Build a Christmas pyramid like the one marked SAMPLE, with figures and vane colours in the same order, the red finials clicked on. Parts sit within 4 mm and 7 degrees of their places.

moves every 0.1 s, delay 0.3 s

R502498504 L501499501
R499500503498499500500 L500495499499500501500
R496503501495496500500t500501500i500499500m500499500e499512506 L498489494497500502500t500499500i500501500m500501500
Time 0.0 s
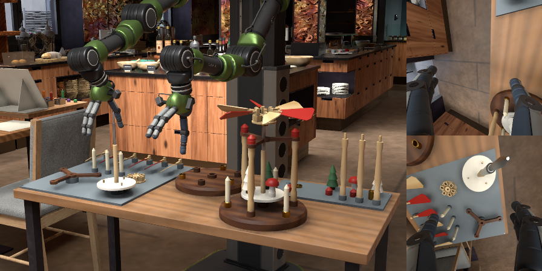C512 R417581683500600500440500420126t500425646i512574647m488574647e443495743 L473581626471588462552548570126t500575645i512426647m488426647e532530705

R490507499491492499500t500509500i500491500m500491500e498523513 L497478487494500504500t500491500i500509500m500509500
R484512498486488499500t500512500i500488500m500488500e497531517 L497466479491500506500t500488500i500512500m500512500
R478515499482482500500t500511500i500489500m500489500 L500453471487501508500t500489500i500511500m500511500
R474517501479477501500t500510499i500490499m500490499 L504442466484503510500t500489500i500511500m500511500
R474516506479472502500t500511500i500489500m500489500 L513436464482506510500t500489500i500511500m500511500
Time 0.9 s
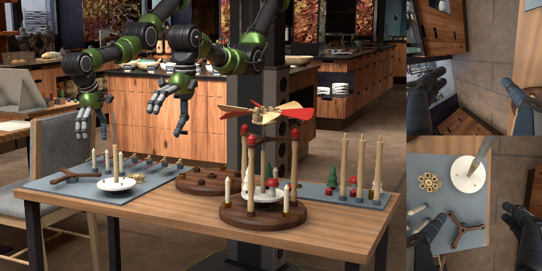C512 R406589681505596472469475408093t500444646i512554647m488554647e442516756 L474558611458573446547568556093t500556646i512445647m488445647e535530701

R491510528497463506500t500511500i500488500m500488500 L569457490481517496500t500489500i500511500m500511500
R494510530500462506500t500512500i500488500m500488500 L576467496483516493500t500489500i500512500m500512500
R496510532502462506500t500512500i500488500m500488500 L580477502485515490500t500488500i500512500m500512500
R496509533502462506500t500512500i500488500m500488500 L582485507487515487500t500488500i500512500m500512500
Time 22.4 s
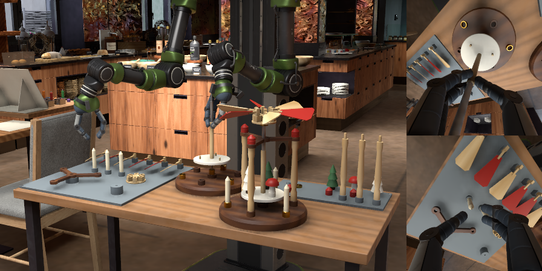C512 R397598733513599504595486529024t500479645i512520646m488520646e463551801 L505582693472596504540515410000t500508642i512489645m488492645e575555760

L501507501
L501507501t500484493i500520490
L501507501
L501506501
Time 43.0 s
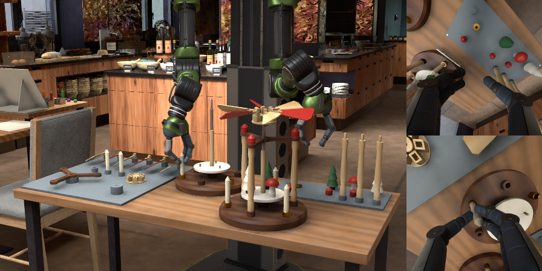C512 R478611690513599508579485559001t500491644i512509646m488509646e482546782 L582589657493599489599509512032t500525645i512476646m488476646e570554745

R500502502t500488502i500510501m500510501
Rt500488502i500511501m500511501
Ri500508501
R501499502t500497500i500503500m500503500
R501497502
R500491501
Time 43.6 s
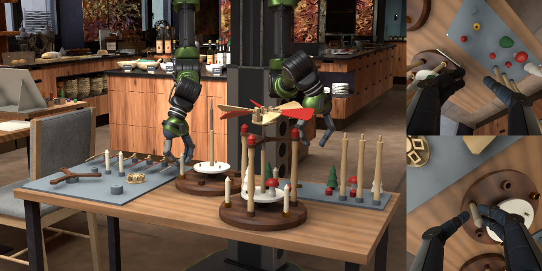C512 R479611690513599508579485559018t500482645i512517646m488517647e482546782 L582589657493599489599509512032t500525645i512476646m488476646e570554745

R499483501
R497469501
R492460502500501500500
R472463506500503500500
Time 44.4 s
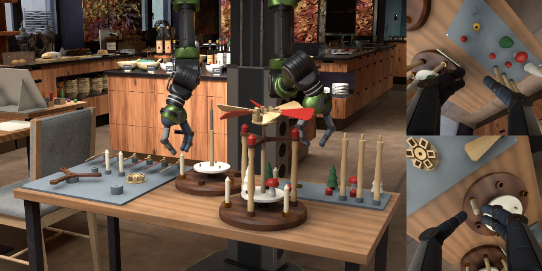C512 R476600690513599508580485558024t500479645i512520646m488520647e482547783 L582589657493599489599509512032t500525645i512476646m488476646e570554745

R425503532500510501500
R428504536500510502500
R430504540500510502500
R432505543500510502500
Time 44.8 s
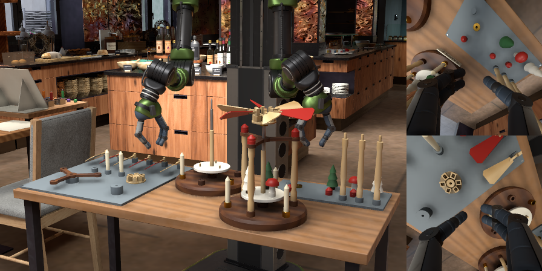C512 R453597697514599507585484550024t500479645i512520646m488520647e475548787 L582589657493599489599509512032t500525645i512476646m488476646e570554745

R435506545500510501500
R443508543500509501500
R453511539500508501500
R467513530500506502500
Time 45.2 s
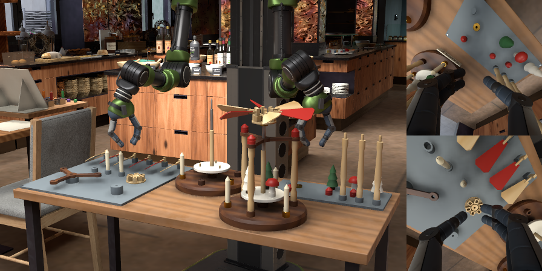C512 R429599709514599506591485539024t500479645i512520646m488520647e470550793 L582589657493599489599509512032t500525645i512476646m488476646e570554745

R480514520
R491511511
R496506505
hold
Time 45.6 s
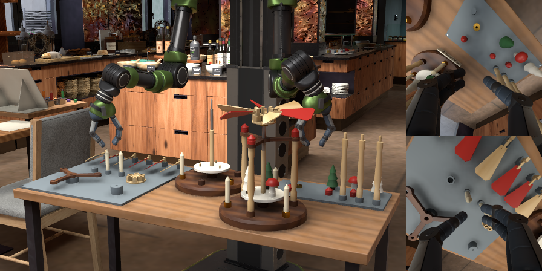C512 R411603723513599504594486530024t500479645i512520646m488520647e467551799 L582588657493599489599509512032t500525645i512476646m488476646e570554745

hold
hold
hold
R501506501
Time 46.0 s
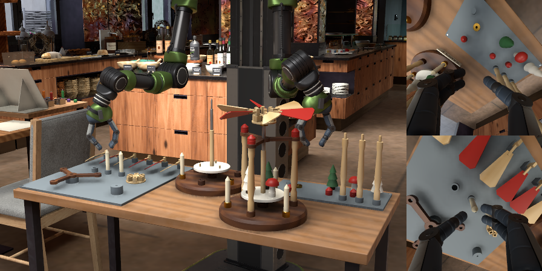C512 R410605724512599504595487529024t500479645i512520646m488520647e467551800 L582589657493599489599509512032t500525645i512476646m488476646e570554745

R501514501t500504500i500496500m500496500
R501520502t500502500i500499500m500498500
R501523502t500506498i500495499m500495499
R501521501t500501500i500499500m500499500
R501518501t500505499i500496499m500496499
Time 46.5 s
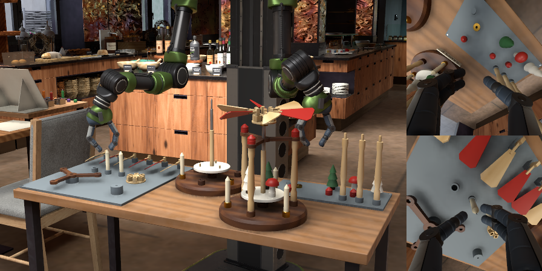C512 R410608724512599504595487529021t500480645i512518646m488519647e467551800 L582589657493599489599509512032t500525645i512476646m488476646e570554745

R501511501t500500501i500500501m500500501
Rt500503499i500497499m500497499
Rt500498501i500501501m500501501
Rt500502501i500497500m500496500
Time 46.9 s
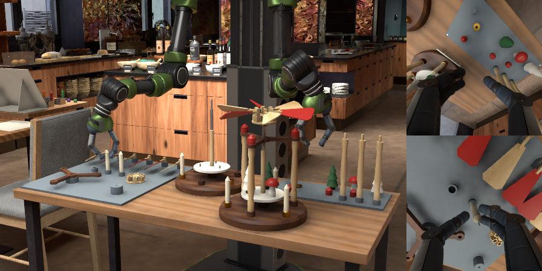C512 R410615724512599504595487529015t500484644i512516646m488516646e467551800 L582589657493599489599509512032t500525645i512476646m488476646e570554745

Rt500502501i500497501
Rt500504500i500495500m500495500
Rt500505500i500495500m500495500
Rt500505500i500495500m500495500
Rt500499500i500495500m500495500
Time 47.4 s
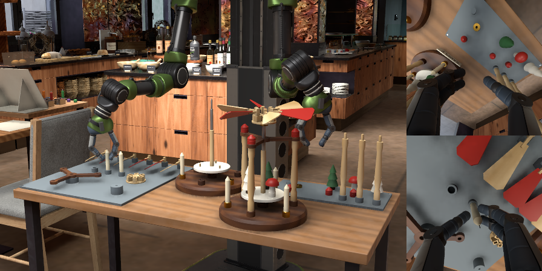C512 R410615724512599504595487529010t500486645i512513647m488513647e467551800 L582589657493599489599509512032t500525645i512476646m488476646e570554745

Rt500499500i500494500m500494500
Rt500503499i500497499m500497499
Rt500510496i500495497m500495497
Rt500515494i500492495m500492495
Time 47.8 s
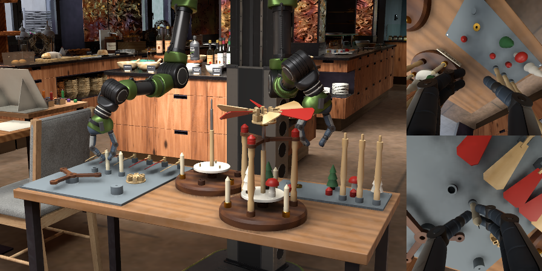C512 R410615724512599504595487529005t500486646i512509647m488508647e467551800 L582589657493599489599509512032t500525645i512476646m488476646e570554745

Rt500515493i500490495m500491495
hold
Ri500491496
hold
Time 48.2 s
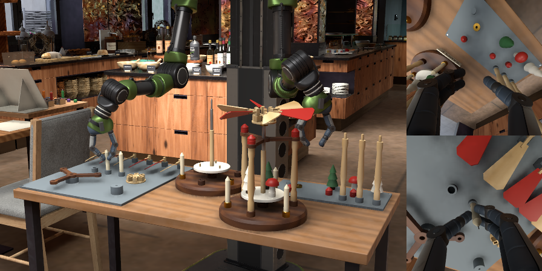C512 R410616724512599504595487529001t500490645i512508646m488508646e467551800 L582589657493599489599509512032t500525645i512476646m488476646e570554745

Rt500512495
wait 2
R500493501
R500485500
R502473499
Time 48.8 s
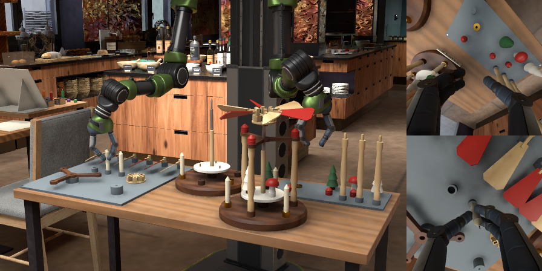C512 R410615725512599504595487529001t500490645i512508646m488508646e467551800 L582589657493599489599509512032t500525645i512476646m488476646e570554745

R504462496
R511450489500499501500
R520442482499498502500
R534443476499497502500
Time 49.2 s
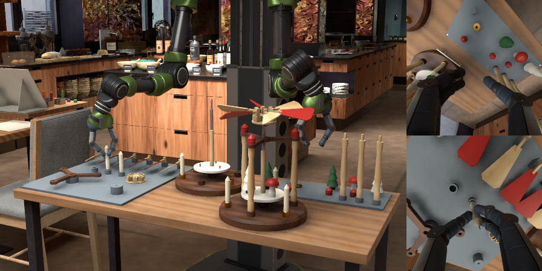C512 R410608724512599504595487529001t500490645i512508646m488508646e467551800 L582589657493599489599509512032t500525645i512476646m488476646e570554745

R548450474500496501500
R561464475501495499500
R571478478501494498500
R577491484502493497500
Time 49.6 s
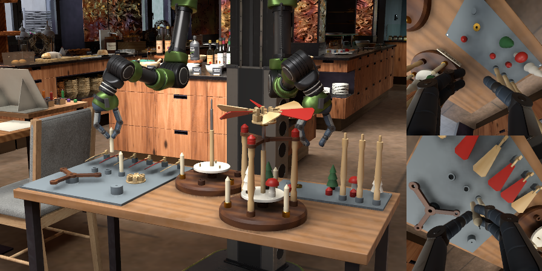C512 R418592718510599503594490532001t500490645i512508646m488508646e468551798 L582589657493599489599509512032t500525645i512476646m488476646e570554745

R580500489502493497500
R580506494503493498500
R580509499503493498500
R580511503503493498500
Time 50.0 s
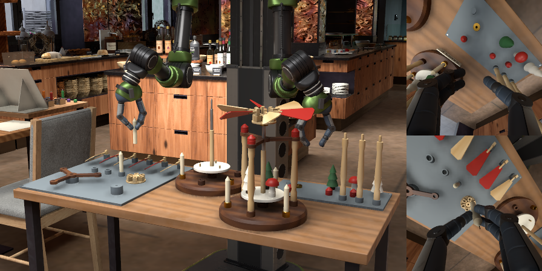C512 R441585710511599505592488538001t500490645i512508646m488508646e473551794 L582589657493599489599509512032t500525645i512476646m488476646e570554745

R580513506503493498500
R579514509502493499500
R579516511501493500500
R578518512499493500500
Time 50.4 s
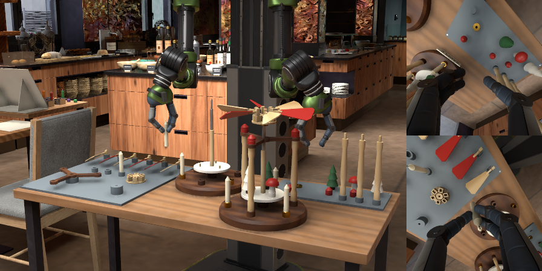C512 R471589710512599510588485546001t500490645i512508646m488508646e481551796 L582589657493599489599509512032t500525645i512476646m488476646e570554745

R575521512497493500500
R566523512496493499500
R555525511496494499500
R539524509497496499500
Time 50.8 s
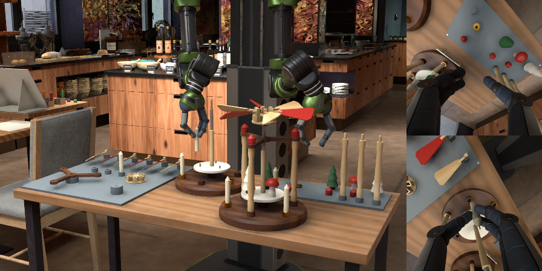C512 R497594713510599511584486553001t500490645i512508646m488508646e487552799 L582589657493599489599509512032t500525645i512476646m488476646e570554745

R524521507498497499500
R512514504
hold
hold
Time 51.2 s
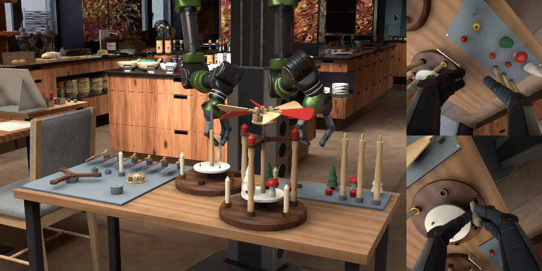C512 R512603715510599508581488558001t500490645i512508646m488508646e489552801 L582589657493599489599509512032t500525645i512476646m488476646e570554745

hold
hold
R499501502
R500503503500500499500
R500505503
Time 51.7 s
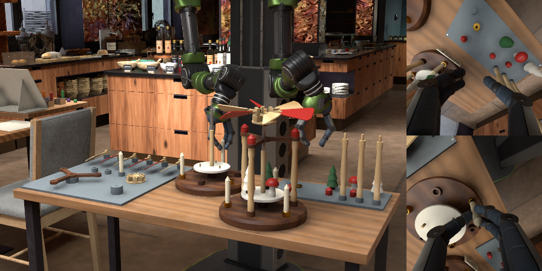C512 R514604716510599508580487559001t500490645i512508646m488508646e489552802 L582589657493599489599509512032t500525645i512476646m488476646e570554745

R500505503
R500505502
R500505501
R500506501
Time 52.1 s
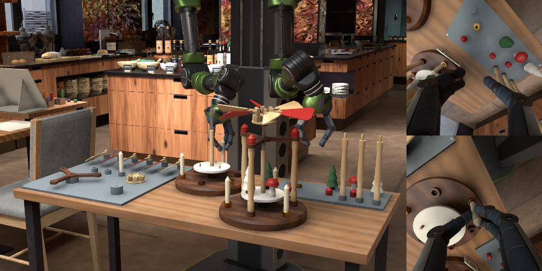C512 R514606716511599508580487559001t500490645i512508646m488508646e489553802 L582589657493599489599509512032t500525645i512476646m488476646e570554745

R500507501
R499508502
R499508502
R500507502
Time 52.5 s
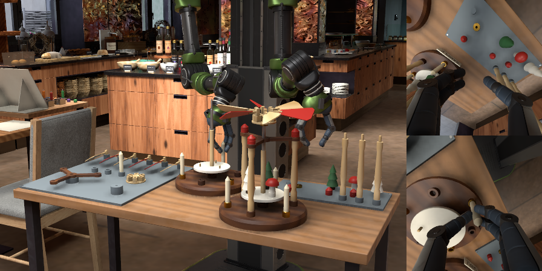C512 R514608716511599508580487559001t500490645i512508646m488508646e489553802 L582589657493599489599509512032t500525645i512476646m488476646e570554745

R500507501
R500507501
R500505501
hold
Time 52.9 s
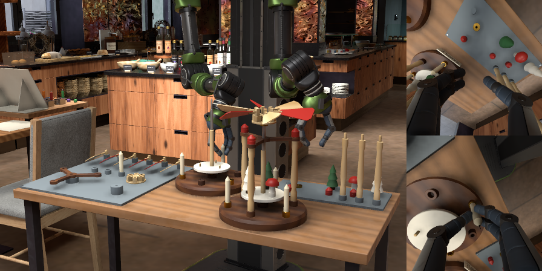C512 R514610716511599508580486559001t500490645i512508646m488508646e489553802 L582589657493599489599509512032t500525645i512476646m488476646e570554745

R500499502
hold
hold
hold
hold
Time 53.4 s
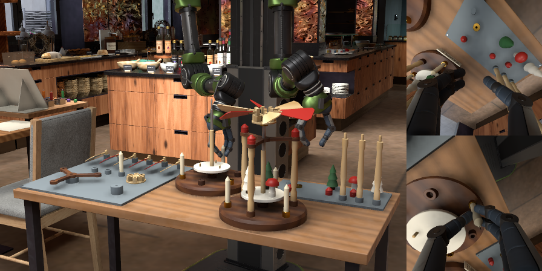C512 R514611716511599508580487559001t500491644i512508646m488508646e489553802 L582589657493599489599509512032t500525645i512476646m488476646e570554745

hold
R500500502t500510496i500492497m500492497
R500501501t500503498i500499498m500499498
Rt500493500i500508500m500508500
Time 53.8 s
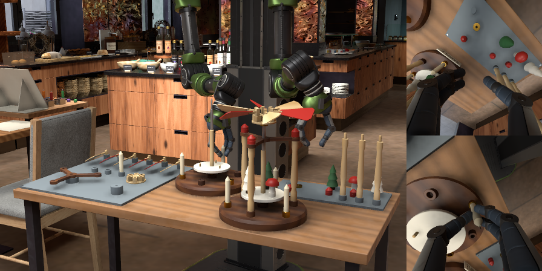C512 R514611716511599508580487559001t500490645i512508646m488508646e489553802 L582589657493599489599509512032t500525645i512476646m488476646e570554745

R500502502t500489501i500511500m500511500
Rt500488502i500511501m500512501
R500501502t500493501m500508501
R501500502i500503500m500503500
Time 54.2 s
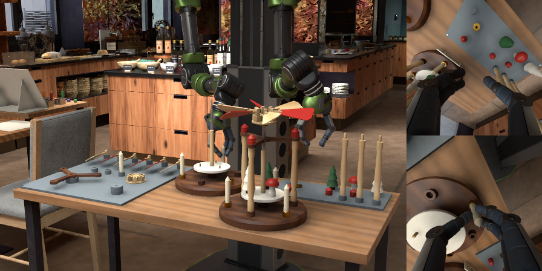C512 R514611716511599508580486558011t500485644i512514646m488513646e489553802 L582589657493599489599509512032t500525645i512476646m488476646e570554745

R501498502
R500491501i500499500m500499500
R499482501
R497469499
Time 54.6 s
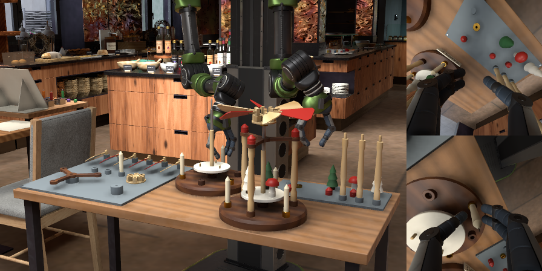C512 R514612716511599508580486558025t500479646i512520646m488521646e489553802 L582589657493599489599509512032t500525645i512476646m488476646e570554745

R492460497499501500500
R472463491500503500500
R450473485500505500500
R432486482501507500500
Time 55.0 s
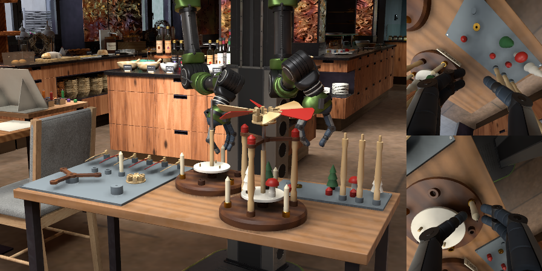C512 R513605716511599508580487558024t500479646i512520647m488520646e489553802 L582589657493599489599509512032t500525645i512476646m488476646e570554745

R424495483501508500500
R420500487500509500500
R419502491500509500500
R419503497500508500500
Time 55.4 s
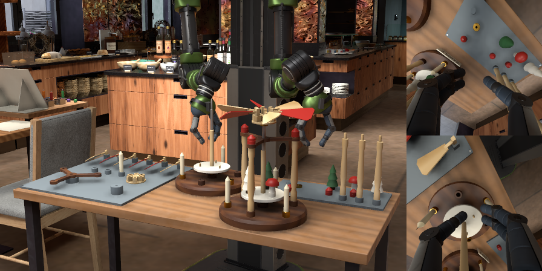C512 R497597711512599507583486554024t500479646i512520647m488520646e487552800 L582589657493599489599509512032t500525645i512476646m488476646e570554745

R419504501500508501500
R419504506499508501500
R419504510499508501500
R420504516499508502500
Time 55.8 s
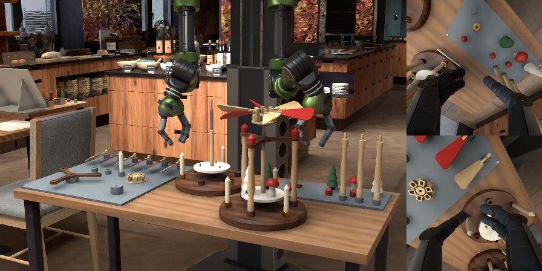C512 R471598708514599507588485545024t500479646i512519647m488520646e481552798 L582589657493599489599509512032t500525645i512476646m488476646e570554745

R423505519499508502500
R431508521499508502500
R442510520500507502500
R458513517
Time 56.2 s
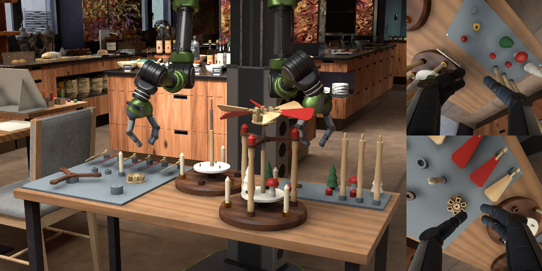C512 R444599711514599505592486537024t500479646i512519647m488520646e475552797 L582589657493599489599509512032t500525645i512476646m488476646e570554745

R473514512500503501500
R486510507
hold
hold
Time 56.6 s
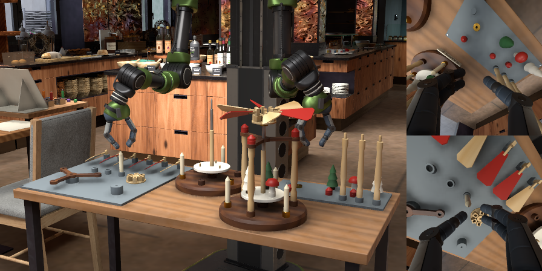C512 R425603717513599504595487530024t500479646i512519647m488520646e470552799 L582588657493599489599509512032t500525645i512476646m488476646e570554745

R500500501
R500500501
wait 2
R501507501
R501514501t500504500i500497500m500497500
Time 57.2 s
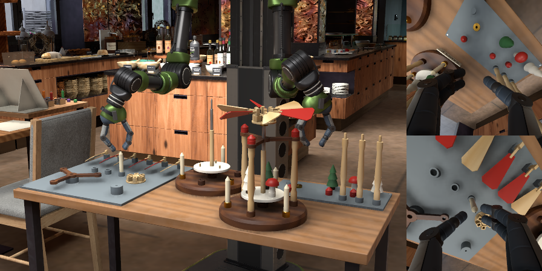C512 R423605718512599504595487529024t500479646i512519647m488520646e470552799 L582589657493599489599509512032t500525645i512476646m488476646e570554745

R501521501t500503499i500498499m500498499
R500522501t500503500i500497500m500497500
R500521501t500503499i500497499m500498499
R500517501t500508498i500494499m500494499
R500511501t500502500i500499500m500499500
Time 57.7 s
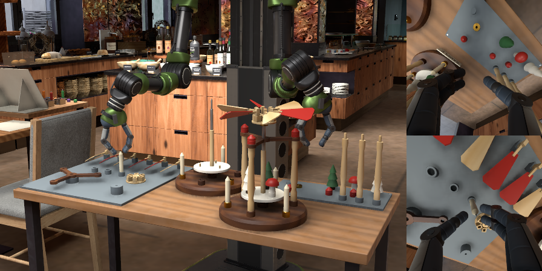C512 R423609718513599504595487529020t500481645i512518646m488518646e470552799 L582589657493599489599509512032t500525645i512476646m488476646e570554745

Rt500505498i500497499m500496499
Rt500496501i500503501m500502501
Rt500501501i500498501m500498501
Rt500501502i500498501m500498501
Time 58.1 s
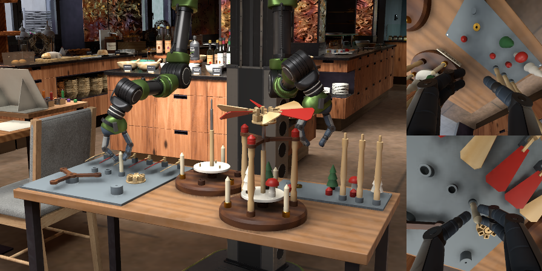C512 R423615718513599504595487529010t500486644i512514646m488514645e470552799 L582589657493599489599509512032t500525645i512476646m488476646e570554745

Ri500496501m500496501
Rt500504500i500495500m500495500
Rt500505500i500495500m500495500
Rt500501500i500494500m500494500
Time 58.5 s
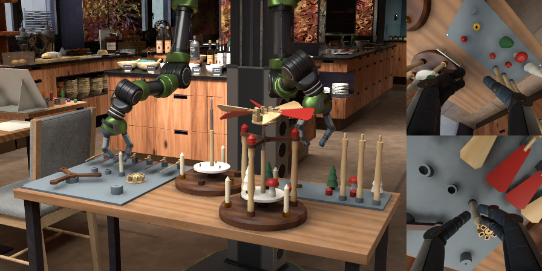C512 R423616718512599504595487529009t500487645i512513647m488513646e470552799 L582589657493599489599509512032t500525645i512476646m488476646e570554745

Ri500494500m500499500
Rt500504498i500497498m500497498
Rt500511496i500495497m500495497
Rt500515493i500492495m500491495
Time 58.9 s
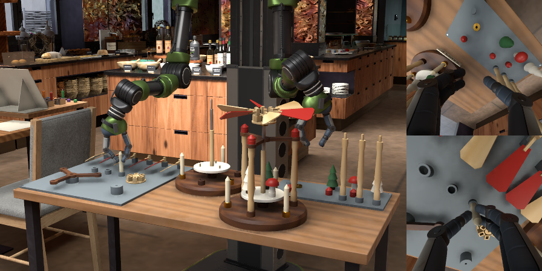C512 R423615718512599503595487529004t500488646i512509648m488509648e470552799 L582589657493599489599509512032t500525645i512476646m488476646e570554745

Rt500512494i500492496m500492496
Rt500511495i500491496m500491496
hold
hold
